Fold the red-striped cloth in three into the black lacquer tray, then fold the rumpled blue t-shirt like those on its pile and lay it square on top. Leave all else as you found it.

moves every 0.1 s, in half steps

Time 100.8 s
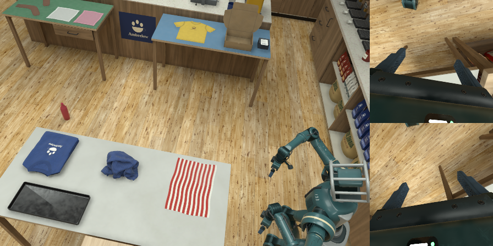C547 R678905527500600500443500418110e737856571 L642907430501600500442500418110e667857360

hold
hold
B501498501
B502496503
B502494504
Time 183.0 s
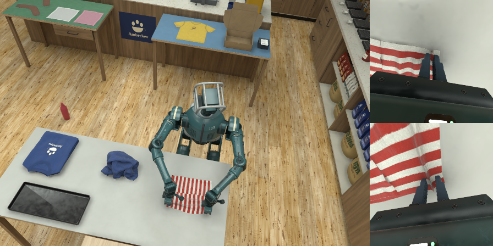C547 R500945479500600500481500402019e473877548 L562946466500600500481500402007e612882522

hold
R500506502500500500496
hold
hold
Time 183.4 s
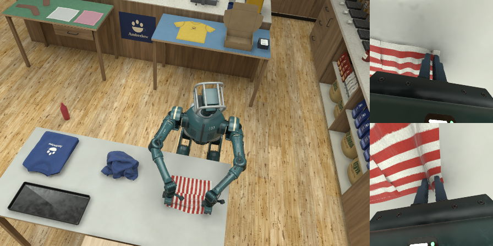C547 R500945479500600500481500402015e472877548 L562946466500600500481500402007e612882522

R500506502500498500495
hold
R500506502
hold
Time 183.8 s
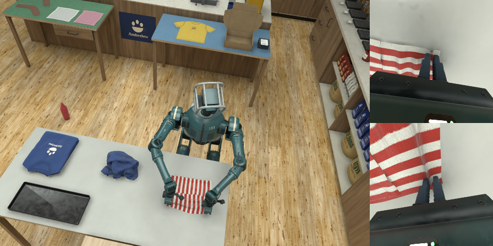C547 R500945480500600499482499402010e472877548 L562946466500600500481500402007e612882522

hold
R500506502502500500497
hold
hold
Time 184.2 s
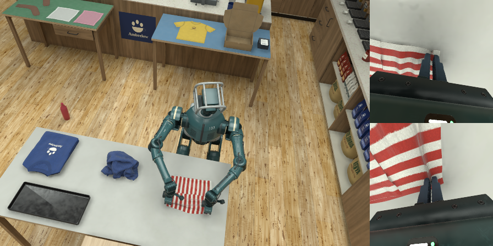C547 R500945480500600500482500402005e472877548 L562946466500600500481500402007e612882522

R500506502500500500495
hold
R500506502
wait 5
R500502502 L502502502
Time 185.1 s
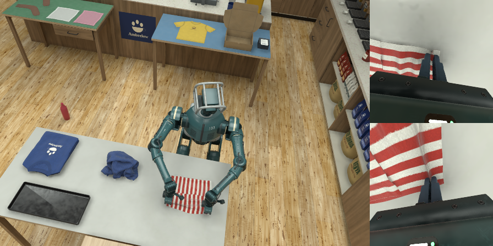C547 R500945480500600499482499402003e472877549 L562946466500600500481500402007e612882522

R502498504 L502496504
R502490504 L502486504
R500484504 L502476504
R500480506 L500472506
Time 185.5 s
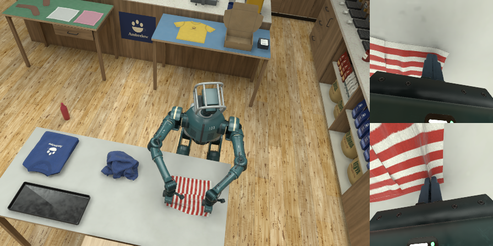C547 R500943481500600500482500402003e471876549 L562944467500600500482500402000e614880522

L500484506
hold
R500500500 L500500500
hold
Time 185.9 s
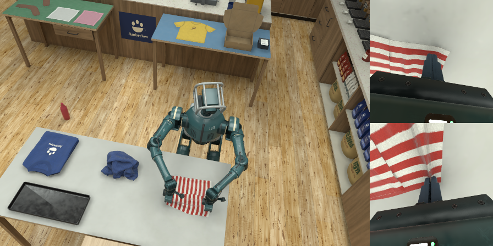C547 R500941481500600500482500402003e470875549 L562941468500600500482500402000e615879522

R500500500 L500500500500500500510
L500500498
L500502496500500500515
L498502494
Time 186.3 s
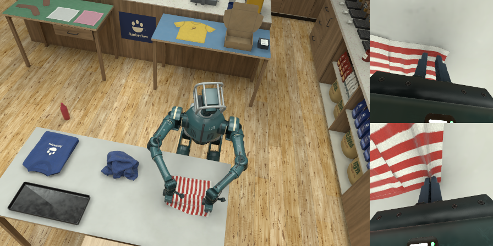C547 R500941481500600500482500402003e470875550 L562941467500600500482500402019e614879522

L499500490500500500509
L499500488
L499502488500500500510
L499502488
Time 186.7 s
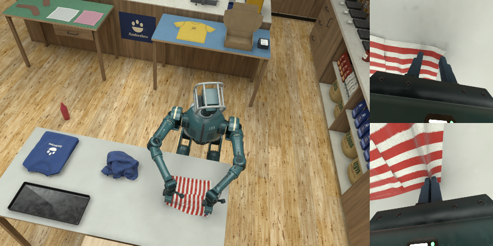C547 R500941481500600500482500402003e470875549 L562941465500600500481500402038e611880522

L499502488500500500511
L501502490
L500502494
L500506498
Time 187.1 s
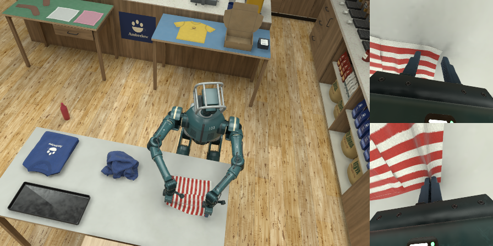C547 R500941481500600500482500402003e470875549 L562941463500600500482500402048e609881522

L500510498
L500516498
L500518500
L500518500
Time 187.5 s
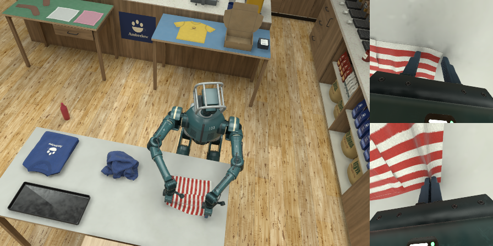C547 R500941481500600500482500402003e470875549 L562945463500600500482500402048e608882522

L500514500
L500508500
hold
hold
L500504502500500500495
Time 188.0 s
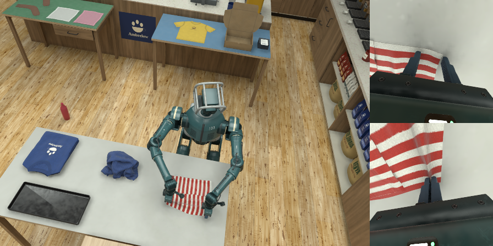C547 R500941481500600500482500402003e470875549 L562946463500600500482500402048e608883522

L500504504500500500490
L502504504
L502504504500500500497
L502504504
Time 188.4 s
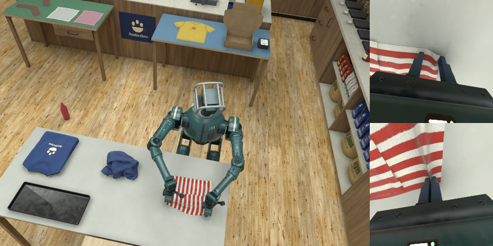C547 R500941481500600500482500402003e470875550 L562946464500600500481500402035e609883522

L502504504500500500497
L502504506
L500504506500500500495
L502504504
